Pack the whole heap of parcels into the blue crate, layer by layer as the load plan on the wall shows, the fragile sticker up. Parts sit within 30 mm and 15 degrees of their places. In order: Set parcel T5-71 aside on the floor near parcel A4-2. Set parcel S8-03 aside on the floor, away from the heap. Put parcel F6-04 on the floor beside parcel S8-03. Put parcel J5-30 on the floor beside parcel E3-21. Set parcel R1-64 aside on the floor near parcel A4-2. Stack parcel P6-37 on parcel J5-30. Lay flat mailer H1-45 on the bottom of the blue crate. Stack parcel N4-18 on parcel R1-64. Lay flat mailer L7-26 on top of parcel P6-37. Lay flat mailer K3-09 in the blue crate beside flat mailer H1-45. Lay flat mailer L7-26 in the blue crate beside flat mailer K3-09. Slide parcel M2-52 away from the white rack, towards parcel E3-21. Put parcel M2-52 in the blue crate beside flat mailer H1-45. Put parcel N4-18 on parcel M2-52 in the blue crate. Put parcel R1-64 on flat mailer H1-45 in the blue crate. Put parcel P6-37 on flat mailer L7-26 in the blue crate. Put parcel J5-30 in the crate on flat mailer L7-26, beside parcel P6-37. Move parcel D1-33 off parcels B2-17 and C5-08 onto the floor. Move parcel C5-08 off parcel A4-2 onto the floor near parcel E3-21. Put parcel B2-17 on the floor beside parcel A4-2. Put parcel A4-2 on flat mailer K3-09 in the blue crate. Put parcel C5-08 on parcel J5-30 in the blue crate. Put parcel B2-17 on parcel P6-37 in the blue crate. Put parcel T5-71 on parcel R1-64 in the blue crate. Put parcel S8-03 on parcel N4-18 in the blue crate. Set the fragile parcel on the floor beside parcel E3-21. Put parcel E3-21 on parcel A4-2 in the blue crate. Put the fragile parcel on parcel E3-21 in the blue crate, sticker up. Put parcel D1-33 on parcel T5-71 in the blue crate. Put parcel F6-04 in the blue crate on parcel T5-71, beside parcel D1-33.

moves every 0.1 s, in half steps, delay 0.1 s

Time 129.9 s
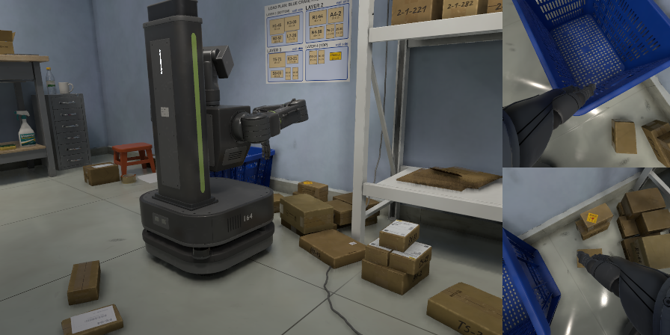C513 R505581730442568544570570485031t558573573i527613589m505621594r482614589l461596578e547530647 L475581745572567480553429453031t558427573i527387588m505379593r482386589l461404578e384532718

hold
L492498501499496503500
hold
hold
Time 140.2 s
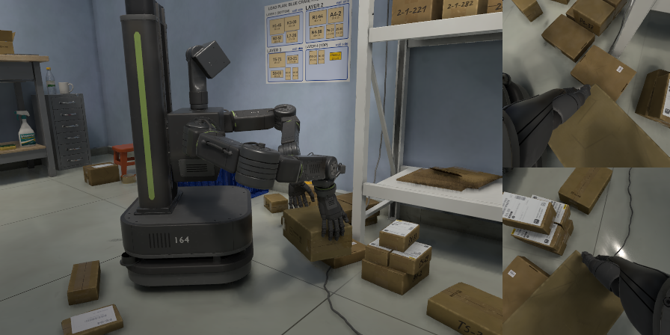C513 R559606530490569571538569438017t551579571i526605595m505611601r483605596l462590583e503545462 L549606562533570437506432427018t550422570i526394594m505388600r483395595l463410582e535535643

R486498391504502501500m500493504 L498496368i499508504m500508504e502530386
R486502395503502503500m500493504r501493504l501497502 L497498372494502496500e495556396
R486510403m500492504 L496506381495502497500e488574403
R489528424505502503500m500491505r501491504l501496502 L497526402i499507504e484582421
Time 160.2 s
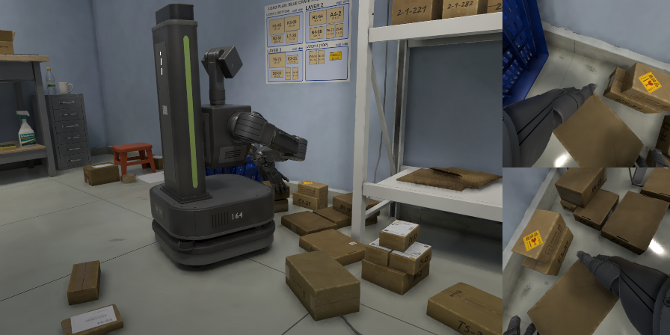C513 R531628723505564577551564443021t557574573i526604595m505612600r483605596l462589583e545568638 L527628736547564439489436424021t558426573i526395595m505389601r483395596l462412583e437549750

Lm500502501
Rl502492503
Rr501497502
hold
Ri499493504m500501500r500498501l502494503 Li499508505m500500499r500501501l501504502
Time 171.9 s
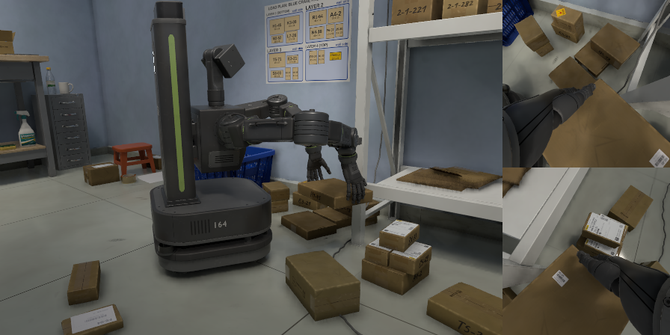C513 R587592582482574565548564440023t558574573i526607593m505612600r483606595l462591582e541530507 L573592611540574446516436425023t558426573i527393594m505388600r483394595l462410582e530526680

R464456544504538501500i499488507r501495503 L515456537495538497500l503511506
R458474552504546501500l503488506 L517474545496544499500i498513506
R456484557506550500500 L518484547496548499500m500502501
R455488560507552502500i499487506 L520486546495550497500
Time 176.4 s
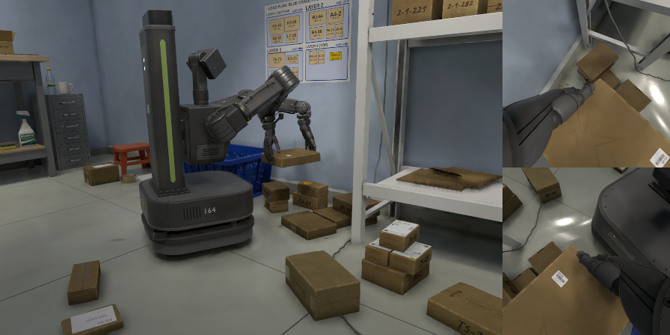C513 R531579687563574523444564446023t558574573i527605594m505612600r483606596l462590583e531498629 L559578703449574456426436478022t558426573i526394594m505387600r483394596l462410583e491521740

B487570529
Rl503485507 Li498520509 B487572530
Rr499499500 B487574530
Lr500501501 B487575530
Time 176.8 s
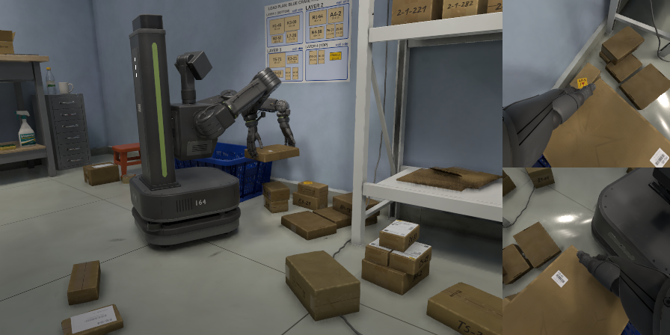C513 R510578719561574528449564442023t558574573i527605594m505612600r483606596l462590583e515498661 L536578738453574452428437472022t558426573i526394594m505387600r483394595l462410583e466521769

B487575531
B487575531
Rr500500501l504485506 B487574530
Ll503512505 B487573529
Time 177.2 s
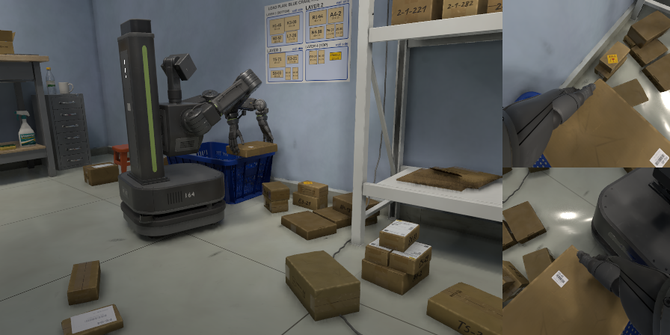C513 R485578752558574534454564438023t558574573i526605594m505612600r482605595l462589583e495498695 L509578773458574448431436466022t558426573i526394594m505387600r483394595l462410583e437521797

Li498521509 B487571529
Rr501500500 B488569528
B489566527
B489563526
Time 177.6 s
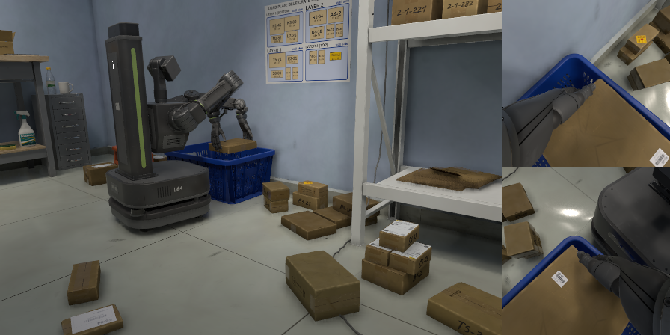C513 R458578781555574538460564434022t558574573i526605594m505612600r483606596l462589583e473498725 L481578804462574445434437460022t558426573i526394594m505387600r483394595l462411582e406521822

Rl504485507 B490559524
B491555522
Ll503512506 B492550520
Rl504485507 B492545518
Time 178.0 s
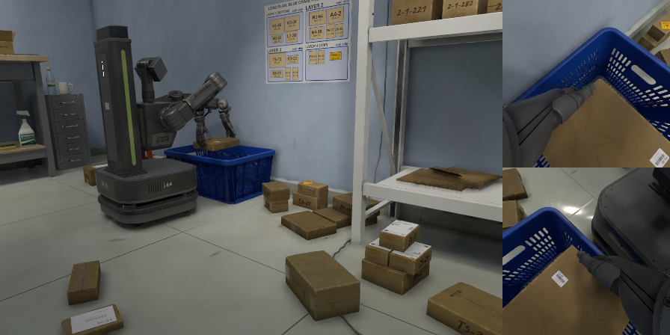C513 R434578803552574542465564431023t558574573i526605594m505612600r483606596l462589583e453498748 L455578828466574442437437455022t558426573i527394594m505387600r483394595l462411582e379521840

Li498521510 B493539516
B494533514
Ri499485508 Li497522510 B496528512
R511498509 B497522509
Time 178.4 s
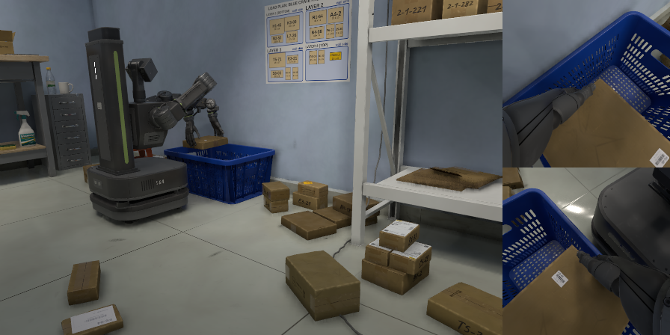C513 R416578817550574545468564430023t558574573i526605594m505612600r483606596l462589583e438498763 L436578843469574440439437452022t558426573i527394594m505387600r483394595l462411582e360521852

Rl505485507 Li497522509 B498515506
Ll503511506 B498508503
hold
hold
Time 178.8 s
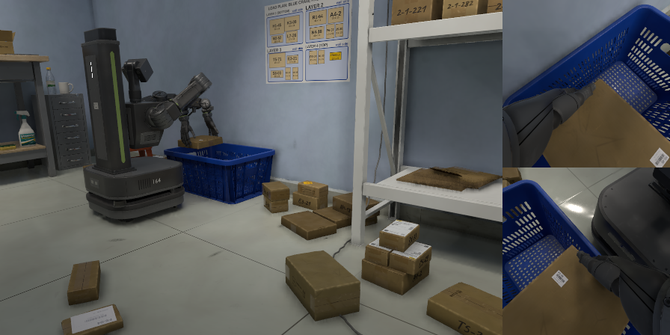C513 R409578823549574546470564429023t558574573i526606594m505612600r483606595l463590583e432498769 L428578848470574440440437451022t558426573i526395595m505387600r483394596l463411583e352521856

Ri498484507l504485507
Li498522508
hold
Ri499484507
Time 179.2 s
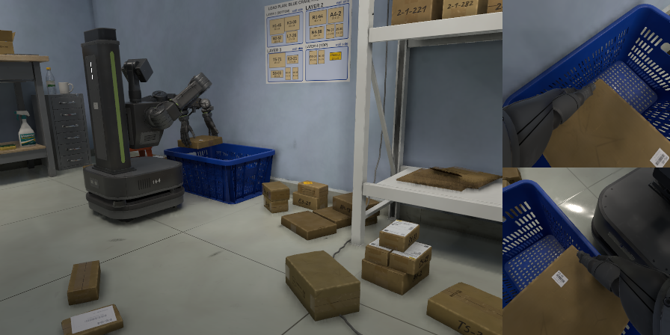C513 R409578822549574546469564429023t558574573i526606594m505612600r483606595l463590583e432498769 L428578848470574440440437451022t558426573i526395595m505387600r483394596l463411583e352521856

Ll502511505
Rl504484507
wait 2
R514498510505498496500 L492502490495496504500
R519498513505492496500 L492502494495490504500r500500501l503510505
R530500515505480496500 L489502506495478504500i497521509r500500501
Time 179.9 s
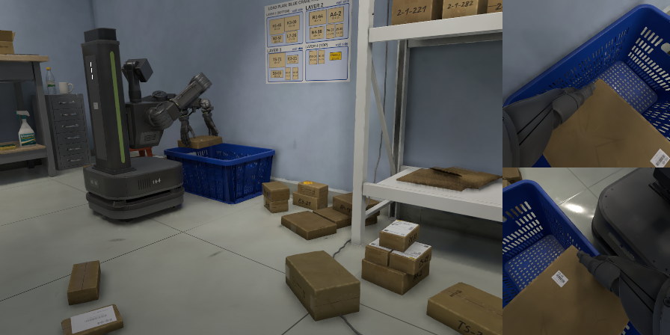C513 R409578823549574546470564429023t558574573i526605594m505612600r483606595l462590583e432498769 L429578849471574440441436451022t558426573i526395594m505387600r483394596l462411583e352521856

R538500519506468498500 L488502515495466504500r500500499
R547500522506460498500 L486502522495458504500r500500499
R551500525506454498500i498484508 L485504524497452503500
R553500526506452498500 L484504522497450503500
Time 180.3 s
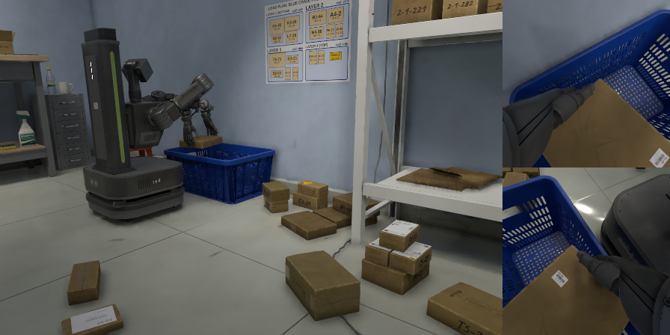C513 R413579824540575553482563425023t558574573i526605594m505612600r483606595l462589583e435499767 L428578853481574435450436442022t558426573i526395594m505387600r483394595l462411583e350520857

R554500528506450498500 L486504522494448502500
R554500530508450497500 L486504520494448502500l502510505
R556500534508450497500 L487504517494446502500
R554500537508450497500i499483507 L488502515494448502500
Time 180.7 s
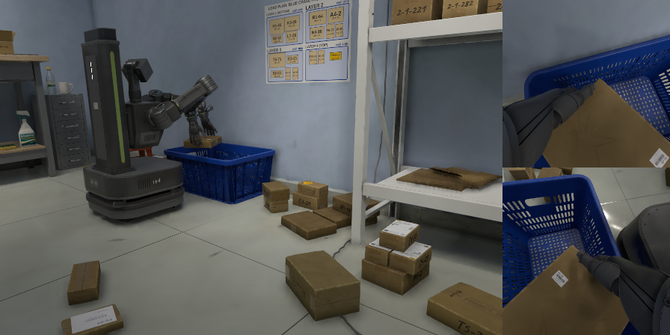C513 R420579827524575562503564423023t558574573i526605594m505612600r483606595l462589583e441501762 L427579858499574433467436430022t558426573i526395594m505387600r483394595l462411583e345519860

R555500538506450498500 L487504513494448502500e482482504
R554500541506450498500 L489504510494448502500
R553500544506450500500 L490502508496448499500i498522510l503510505
R551498544506450500500 L491502505496448499500
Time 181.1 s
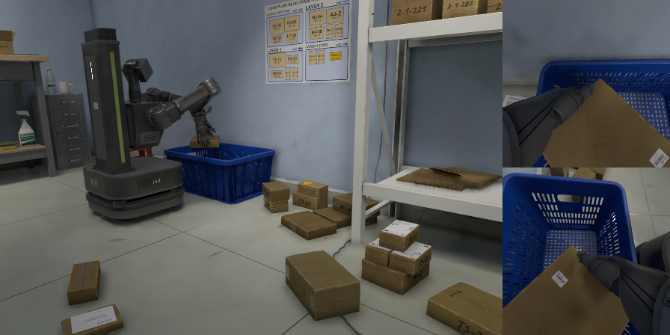C513 R428580831506575566523564426022t558574573i526605594m505612600r483606596l462589583e446505758 L425580863517574435487436424022t558426573i526394594m505387600r483394595l462411583e341516861

R551500546506450500500l505485506 L495502504496446499500
R548498549506448500500i499484508 L496504501496446499500i498522509
R546500550507448502500 L498502501496448499500
R545498552507448502500l504486506e510532505 L497502499495448497500e494498502
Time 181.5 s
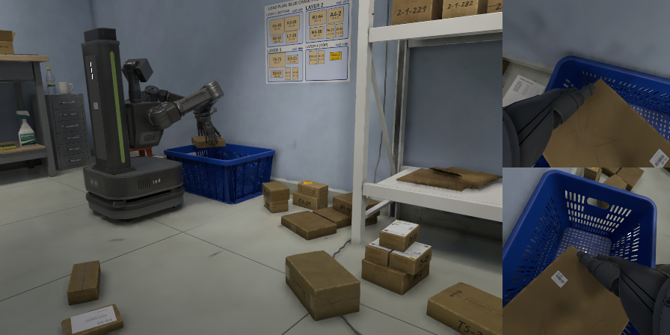C513 R435580836488575565542563435022t558574573i527605595m505612600r483606596l463589583e449509756 L424580866535574443509437423022t558426573i526395595m505387600r483394595l462410582e339513861

R543500553507450502500 L501502497495448497500
R542500556507450502500 L503504497495448497500
R537506555507452502500i498484507 L505508496495450497500e506504500
R529524549507460502500 L506526494495458497500e508518504
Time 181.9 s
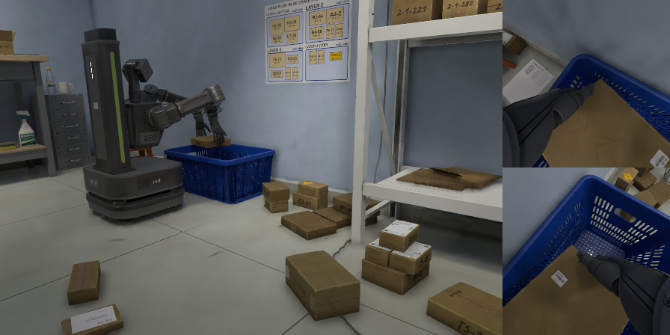C513 R443581842470575560558564449022t558574573i527605595m505612600r483606596l463589583e451514756 L424581869549574454529436429022t558426573i526395595m505387600r483394595l462411583e337511861

R520548542507468502500l503487506 L508548491497468497500e513530506
R508578531505480503500i498485507 L509578489497478497500i498521508e518546509
R499602522 L511600488e522570514
R492618513 L508618487
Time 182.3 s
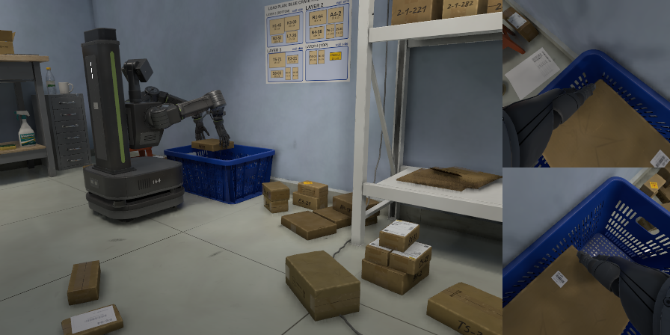C513 R447589847461574554566564460022t558574573i526605595m505612600r483606596l462589583e452521759 L424589870556574463541437434022t558426573i526395595m505387600r483394595l462411583e338514861

R489624510 L508626487
R488628508505500503500 L508628487
R488628508i499486507l504488506 L510630486e526594502
R488630508 L510630486i498520508l502509505e527602499
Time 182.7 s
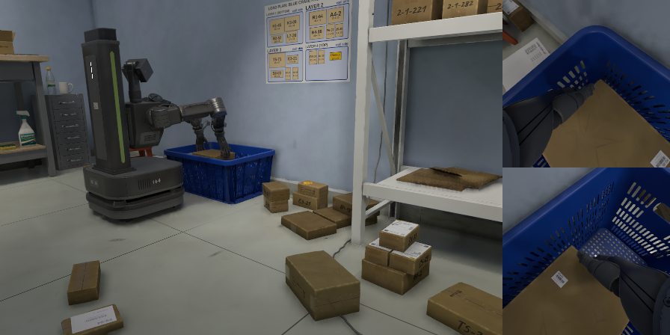C513 R447608847460574554566564461022t558574573i526605595m505612600r483606596l462589583e452530762 L424608870556574463542436435022t558426573i527396595m505387600r483394595l463411583e341525863

R486630509 L511632488e525602492
R486630509 L509630489i498519508e529600486
R486626509 L508628487e531594479
R486612509 L508612487e530586477
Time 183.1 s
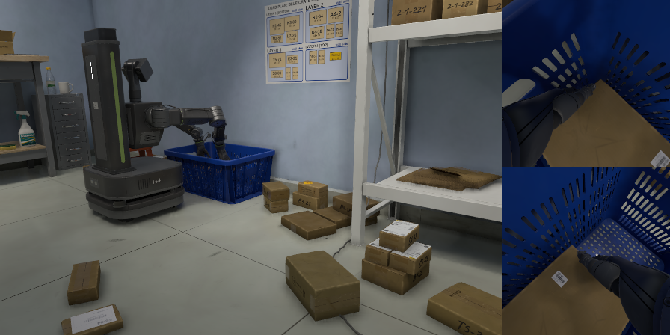C513 R447628847460574554566564461023t558574573i526605595m505612600r483606596l463589583e450542766 L424628870556574463542436435022t558426573i527396595m505387600r483394595l462411583e344540863

R488594508e471584514 L508594487e526572477
R488574508e474572511 L511574488i497518508l502508504
R489560510l503488506e475564508 L511560488
R489548510e476550510 L511548488
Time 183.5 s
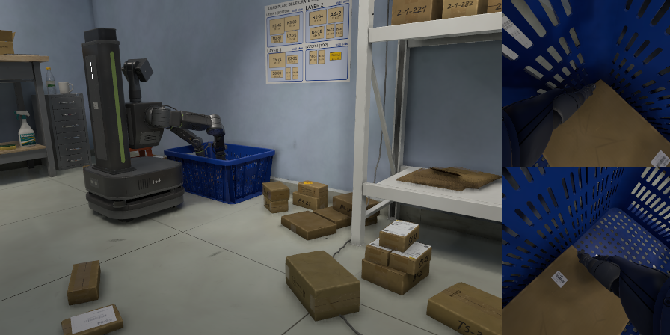C513 R447643847460574554566564461022t558574573i526605595m505612600r483606596l463589583e446554768 L424643870556574463542436435022t558426573i526396595m505387600r483394595l462411583e348551860

R487540511i499486506 L509540489
Li498518507
Rl503489505 L510512486
R489502510i499487506 Li498517507l502508504
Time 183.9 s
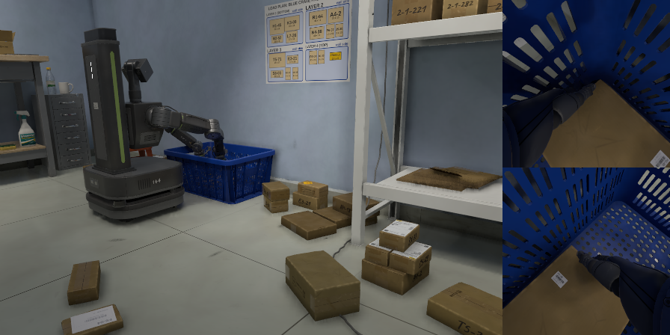C513 R447649847460574554566564461022t558574573i526604595m505612600r483606596l462589583e443560769 L424649870556574463542436435022t558426573i526396595m505387600r483394595l462411583e349556858

L510500486
Ri499488506l503490505 Ll502507503
R486498509
Ri500492504m500504497r499503498l502493504 Li499513506m500497498r500497498l501504502
R488496508i500492504l502493504 L509498489i499512506l501503502
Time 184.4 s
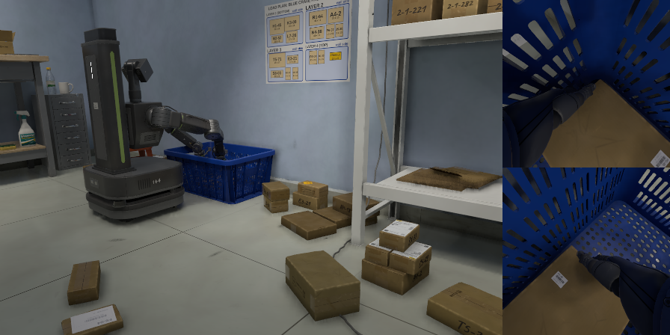C513 R447649847460574554566564461022t558574573i526605595m505612600r483606596l462589583e443561769 L424649870556574464542436435022t558426573i526396595m505387600r483394595l462411583e350557857

R491496505i500494504m500504497r499503497l502495503 L508496491i499511506m500497498l501503502
R497496503i500497502m500504497r500504497l501497502 Li500508505m500496497r499496497l500501501
R500496500m500502499r500502498 L504496494m500498498r500498499l501502501
R501498497i501500500m500504497r500505497l501500500 L503496495i500504503m500495496r499495497l499498499
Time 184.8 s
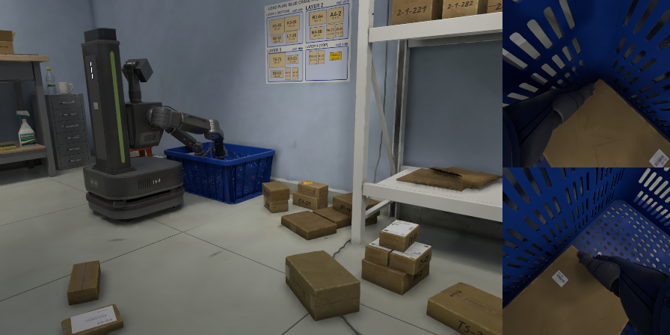C513 R447649847460574555566564461026t558574573i527607594m505618596r482611592l462591582e443561769 L424649869557574463541436436025t558426573i527394594m505383597r482389592l462409581e350557857

R503496497i501501499l500501499 L501496497i500502502l499497498
R501488497i501502498l500502499 L499488498i500501501l499496497
R501478497i501503498l499502498 L500478500i500501500
R501456497i501503498r500500499l499502498 L500456500i500499499r500499499l499498498
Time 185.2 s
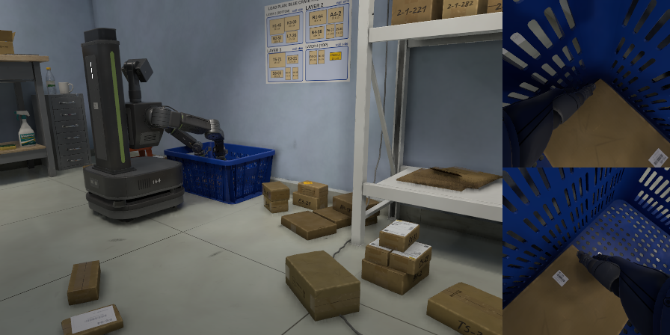C513 R448649847460573555565565462029t558574573i527609592m505621594r482615589l462593580e444561768 L424649869557573463541435436027t558426573i527393594m505379594r482385589l461406579e349557858

R499434498i500504497l499502498 L500434500i500498498
R500412500r500500499l499502498 L499412498i500495496
R500396500 L497396499i500495496r500499499
R500392500l500501499 L499392498
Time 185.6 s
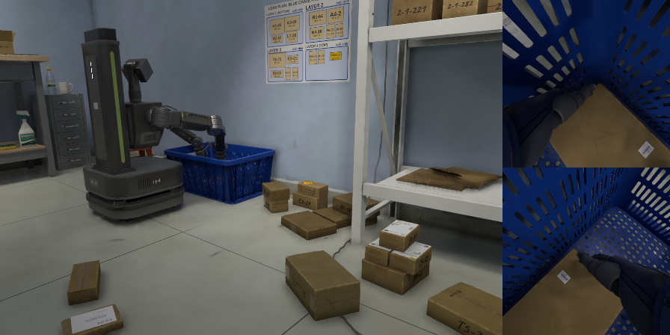C513 R448639847460573556565565462031t558574573i528613589m505621594r482615589l461595578e447555767 L424639869557573463541435436029t558426573i527390591m505379594r482385589l460404578e348551860

R499390498 L500390500
R499380498 L500380500
R500366500 L500366500e474420511
R500356500e514416478 L499354498e471414508
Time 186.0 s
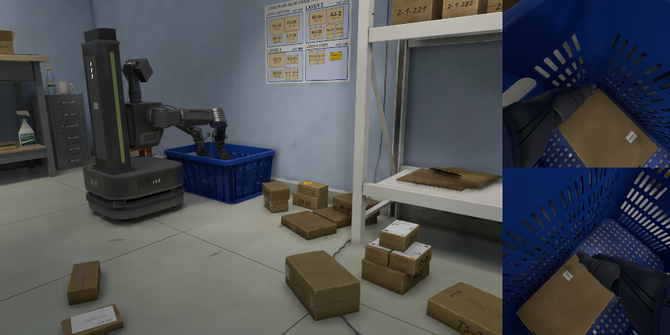C513 R448622847460573556565565462031t558574573i528613589m505621594r482615589l461596578e451544763 L424622869558573463541435436030t558426573i527387589m505379593r482385589l460404578e343540863

R500350500 L499350498e472416503
R500348500 L499348498e470420499
R499346498 L500346500e473426496
R497346499 L500346500e474428492
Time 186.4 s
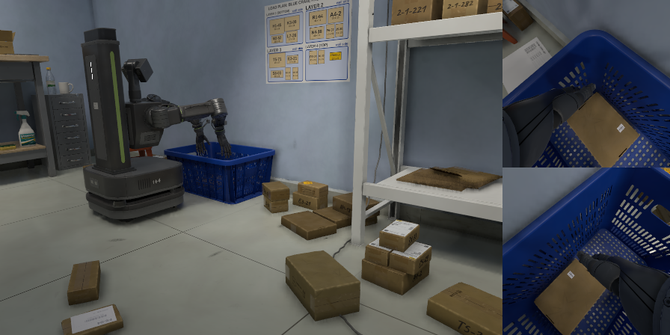C513 R448599847460573556565565462031t558574573i528613589m505621594r482615589l461596578e453531760 L424599869558573463541435436030t558426573i527387589m505379593r482385589l460404578e339526864

R497346499 L499346498
R497346499e485424488 L499348496
R494352496500498500500e475410489 L497350492
R482368485501496497500e472404480 L484366478501498497500
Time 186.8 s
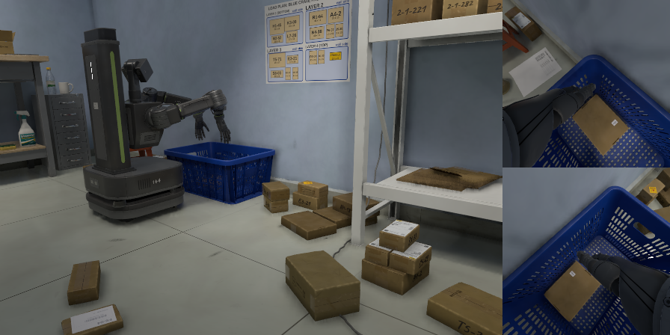C513 R448576846460573556565565462031t558574573i528613589m505621594r482615589l461596578e453520757 L424576869557573463541435436030t558426573i527387589m505379593r482385589l460404578e335515863

R468392468502494493500e478412467 L471388457502496493500
R446424446504492488500 L450420428505492490500
R429452427505490484500 L434446404506490487500
R416472412504488482500 L421464385508488485500
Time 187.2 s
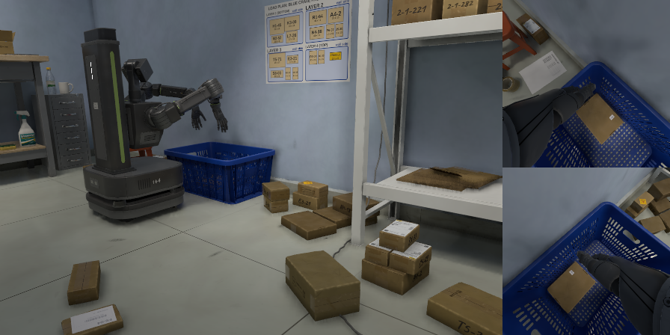C513 R443560842461574555569563464031t558574573i528613589m505621594r482615589l461596578e449505752 L420559862561571466541435436030t558426573i527387589m505379593r482385589l460404578e329506861

R409482406506488479500 L414474375508486485500
R406486403506488479500 L412478371508486485500e432452479
R406488403506488481500e487454441 L412480371510486486500
R407490405506488481500e482454447 L416480374510486486500
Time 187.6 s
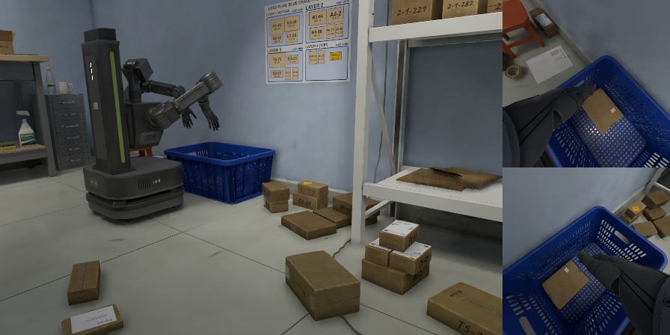C513 R429556828466576556577556471031t558574573i528613589m505621594r482615589l461596578e449497741 L407554844569567474540434436030t558426573i527387589m505379593r482385589l460404578e317499859

R412490409507490483500e478458455 L420482381508488487500
R428494425506492485500 L435488402507490489500
R447496444505494490500 L452492427
R468498467 L471496457503496497500
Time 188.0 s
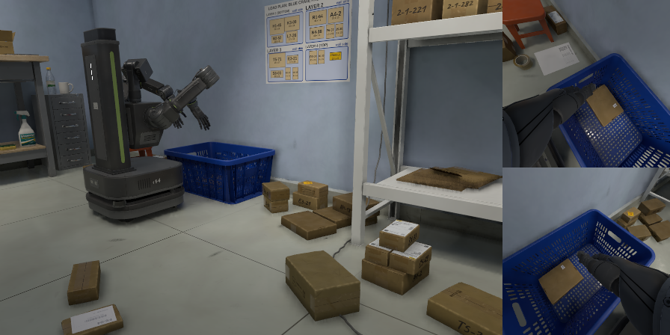C513 R417555815471577557584550477031t558574573i528613589m505621594r482615589l461596578e446490734 L396551827575563482540435435030t558426573i527387589m505379593r482385589l460404578e310491854

R484498482 L486498477
hold
hold
hold
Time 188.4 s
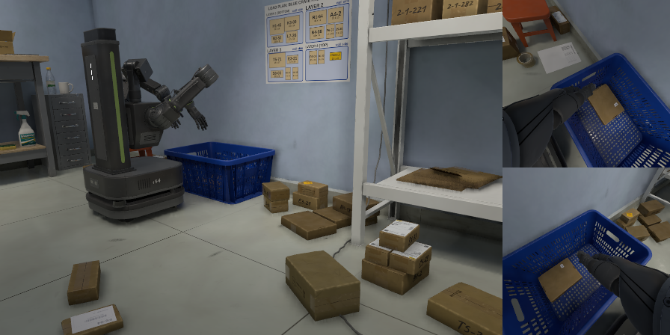C513 R414555812471577558585548478031t558574573i528613589m505621594r482615589l461596578e445489732 L393551824576563484540435435030t558426573i527387589m505379593r482385589l460404578e310488852

hold
hold
hold
L499500498
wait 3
B500497499
B500490495
B500478490
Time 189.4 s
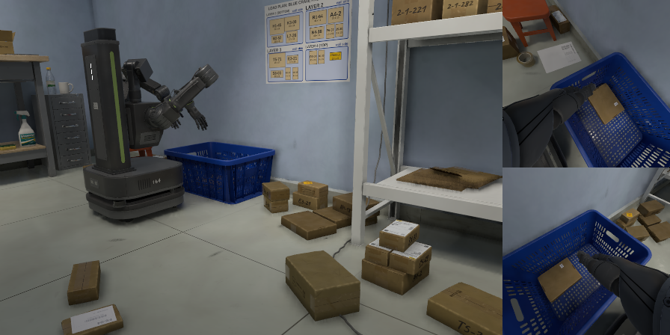C513 R414555811471577557585548478031t558574573i528613589m505621594r482615589l461596578e445489732 L394551823576563483540435435030t558426573i527387589m505379593r482385589l460404578e310488852

R501500497500500500500 B499466485
B498456480
L501498497 B498447475
B498440472
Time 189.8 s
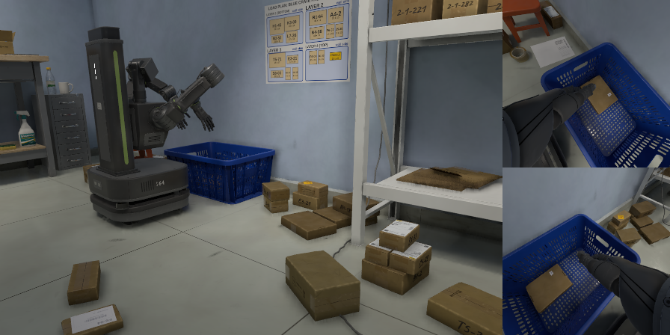C513 R428555796474577559583548474031t558574573i528613589m505621594r482615589l461596578e453489718 L408551809575563480537435433030t558426573i527387589m505379593r482385589l460404578e324488844

B498435470
B497432469
B497431468
B497432469
